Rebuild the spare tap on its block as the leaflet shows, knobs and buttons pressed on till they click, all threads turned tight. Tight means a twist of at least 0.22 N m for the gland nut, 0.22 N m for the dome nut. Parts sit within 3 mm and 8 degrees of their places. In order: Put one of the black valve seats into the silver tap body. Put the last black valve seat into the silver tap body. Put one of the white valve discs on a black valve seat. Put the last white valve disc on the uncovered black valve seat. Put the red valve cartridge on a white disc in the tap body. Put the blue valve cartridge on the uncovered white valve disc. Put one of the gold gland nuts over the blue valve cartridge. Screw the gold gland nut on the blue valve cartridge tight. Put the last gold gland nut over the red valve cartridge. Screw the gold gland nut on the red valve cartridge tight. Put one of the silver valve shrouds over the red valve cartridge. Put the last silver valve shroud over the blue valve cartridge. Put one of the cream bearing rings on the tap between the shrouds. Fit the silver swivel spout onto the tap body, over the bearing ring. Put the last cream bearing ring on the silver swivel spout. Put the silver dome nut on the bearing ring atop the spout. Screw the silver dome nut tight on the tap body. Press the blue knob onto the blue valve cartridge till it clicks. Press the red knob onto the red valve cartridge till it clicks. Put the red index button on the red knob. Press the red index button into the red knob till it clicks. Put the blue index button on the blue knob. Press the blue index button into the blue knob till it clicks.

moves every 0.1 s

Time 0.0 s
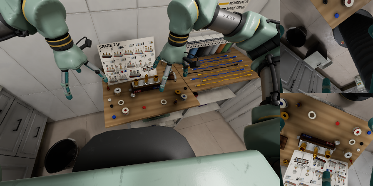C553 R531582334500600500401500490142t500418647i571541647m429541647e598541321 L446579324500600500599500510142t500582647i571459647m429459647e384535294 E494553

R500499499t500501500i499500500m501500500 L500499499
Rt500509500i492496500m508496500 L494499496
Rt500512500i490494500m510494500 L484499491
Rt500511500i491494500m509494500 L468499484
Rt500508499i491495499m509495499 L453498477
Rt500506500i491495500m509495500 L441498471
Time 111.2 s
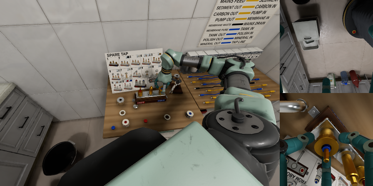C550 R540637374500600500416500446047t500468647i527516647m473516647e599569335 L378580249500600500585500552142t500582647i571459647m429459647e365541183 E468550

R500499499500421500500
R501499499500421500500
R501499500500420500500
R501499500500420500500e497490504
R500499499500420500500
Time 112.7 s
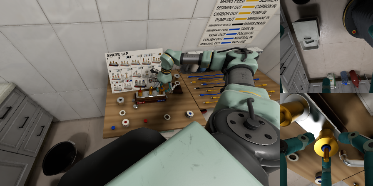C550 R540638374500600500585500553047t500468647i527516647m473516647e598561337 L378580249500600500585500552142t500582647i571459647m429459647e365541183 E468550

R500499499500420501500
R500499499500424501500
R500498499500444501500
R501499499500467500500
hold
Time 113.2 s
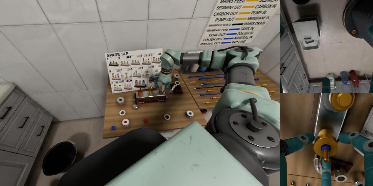C550 R540638374500600500514500599047t500468647i527516647m473516647e598560338 L378580249500600500585500552142t500582647i571459647m429459647e365541183 E468550

Rt500504500i496497500m504498500
Rt500505500i495497500m504497500
Rt500505500i495497500m504497500
Rt500501500i495497500m504497500
Rt500501500i499499500m501500500
Rt500507497i492495496m508495496
Rt500514495i484490492m516491493
Rt500518492i479488488m521488489
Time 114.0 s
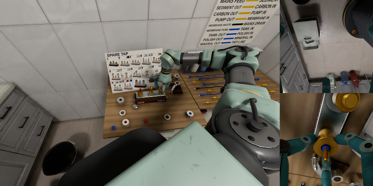C550 R540638374500600500510500599036t500473646i522513646m477513646e598560338 L378580249500600500585500552142t500582647i571459647m429459647e365541182 E468550

R501498499501503500500t500517493i480488489
R501498499501523500500i480488490
R501498499500545500500m519488490e500500500
R501498499500565500500i480489490
R500498499500574500500
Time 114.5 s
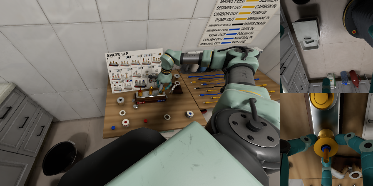C550 R540638374500600500552500585035t500474646i522512646m478514646e598560337 L378580249500600500585500552142t500582647i571459647m429459647e365541182 E468550

R500498499500578500500
R500498499500579500500
R500498499500580500500
R500498499500580500500
R500498499500580500500
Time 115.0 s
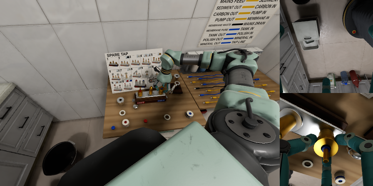C550 R540638374500600500600500499035t500474646i522513646m478514646e598562337 L378580249500600500585500552142t500582647i571459647m429459647e365541182 E468550

R500498499500580500500m518486491
R500498499500579500500
R500498499500579499500
R500498499500579499500
R500498499500580499500e498504501
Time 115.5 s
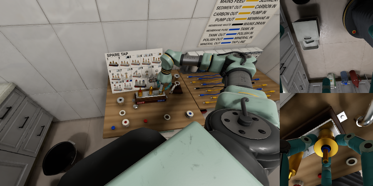C550 R540638374500600500549500413035t500474646i521513646m477513646e598565336 L378580249500600500585500552142t500582647i571459647m429459647e365541182 E468550

R500498499500580500500
R500498500500580500500
R500498500500580500500
R500498500500580500500
R500498500500580500500
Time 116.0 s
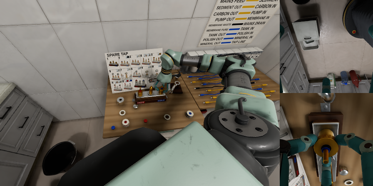C550 R540638374500600500449499414035t500474646i521513646m477513646e599567336 L378579249500600500585500552142t500582647i571459647m429459647e365541183 E468550

R500498500500579500500
R500498500500579499500
R500498500500579499500
R500498500500580500500
R500498500500576500500
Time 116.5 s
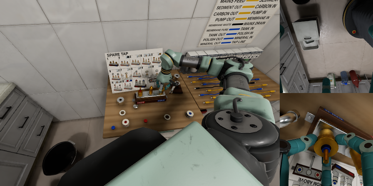C550 R540638374500600500400500500035t500474646i522513646m478513646e599570335 L378579249500600500585500552142t500582647i571459647m429459647e365541183 E468550

R501498500500557500500
R501498500500534500500
hold
hold
hold
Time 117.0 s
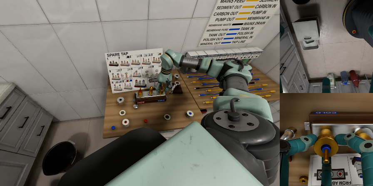C550 R540638374500600500408500539035t500474646i522513646m478513646e599572335 L378579249500600500585500552142t500582647i571459647m429459647e365541183 E468550

hold
Rt500512496i484492493m514489493
Rt500504499i495497498m505496498
Rt500499500i501500500m499500500
Rt500498500i502501500m498501500
Rt500497500i502502500m497502500
Ri502502500m497502500
hold
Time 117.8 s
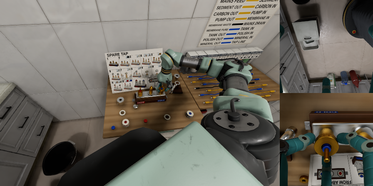C550 R540638374500600500408500539043t500470647i525515647m475515647e599572335 L378579249500600500585500552142t500582647i571459647m429459647e365541183 E468550

Ri502501500m498501500
hold
Rt500499500
R500499499500496500500m499500500
R500499499500477500500i501500500
R500499499500454500500
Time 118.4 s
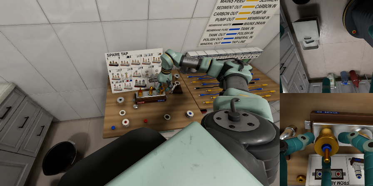C550 R540638374500600500404500529047t500468647i527516647m473516647e599572335 L378579249500600500585500552142t500582647i571459647m429459647e365541183 E468550

R500499499500435500500
R501499499500426500500
R501498499501423500500
R501499499500421500500e499489503
R500498499500421500500
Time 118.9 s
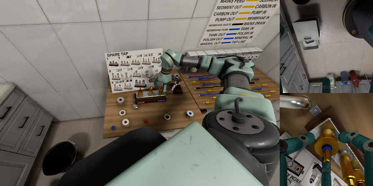C550 R540638374500600500422500438047t500468647i528516647m472516647e599569335 L378580249500600500585500552142t500582647i571459647m429459647e365541183 E468550

R500499499500420500500
R500499499500421501500
R501499499500420501500
R501498499500421501500
R501498499500420500500
